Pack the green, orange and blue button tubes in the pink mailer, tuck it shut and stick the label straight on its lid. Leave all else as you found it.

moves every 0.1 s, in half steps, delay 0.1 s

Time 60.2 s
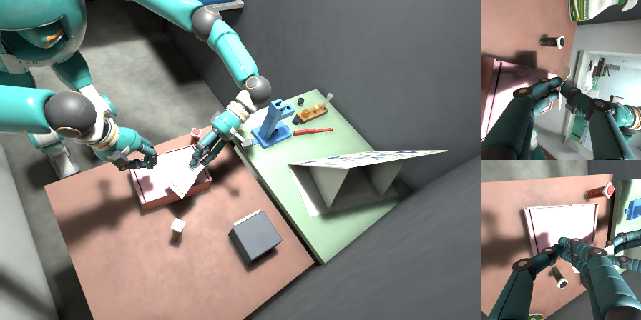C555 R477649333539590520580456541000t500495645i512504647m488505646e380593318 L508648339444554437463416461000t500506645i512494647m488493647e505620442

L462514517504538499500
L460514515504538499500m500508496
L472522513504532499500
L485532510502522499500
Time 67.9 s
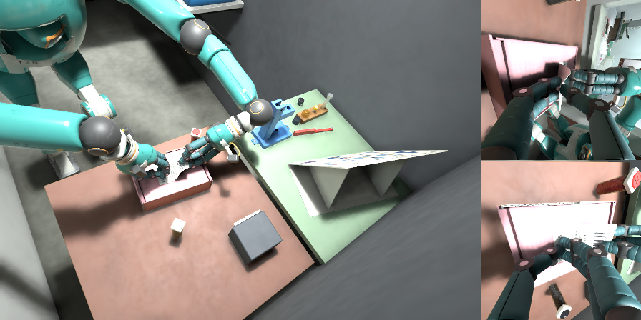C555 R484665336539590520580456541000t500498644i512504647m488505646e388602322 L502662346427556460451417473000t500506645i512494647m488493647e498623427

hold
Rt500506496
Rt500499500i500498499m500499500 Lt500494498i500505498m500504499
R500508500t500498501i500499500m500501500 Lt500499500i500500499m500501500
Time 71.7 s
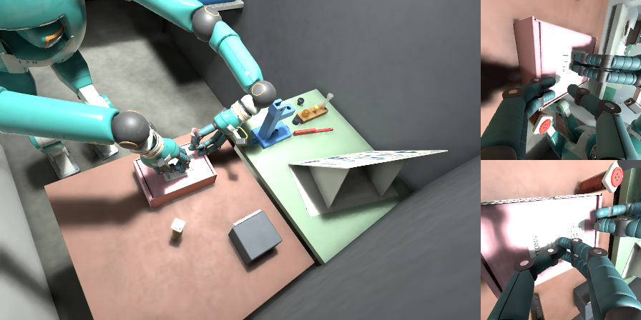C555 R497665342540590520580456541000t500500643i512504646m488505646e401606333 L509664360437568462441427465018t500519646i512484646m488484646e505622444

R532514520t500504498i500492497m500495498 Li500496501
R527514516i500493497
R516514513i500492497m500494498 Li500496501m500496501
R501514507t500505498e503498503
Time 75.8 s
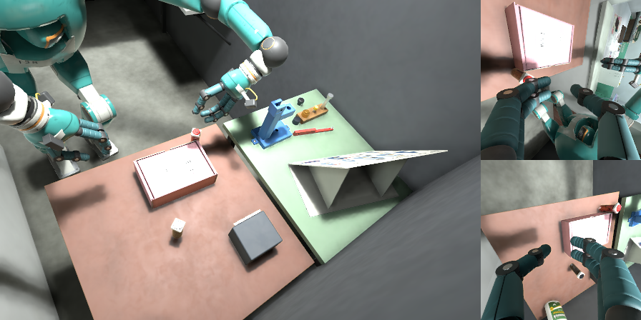C555 R450642333539590520580456542030t500476645i512523647m488523647e354585311 L510640372437568463442427465030t500524646i512477647m488477647e509610457

done
